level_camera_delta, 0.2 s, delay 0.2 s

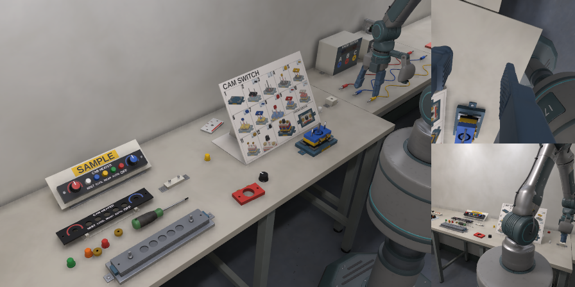R 616 817 1449, 4 100 -4, 64 -6 -76, 65. Base. Camera 956, 0 59 81, 100 0 0

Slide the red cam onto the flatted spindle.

R452504555500500500475 B500500500
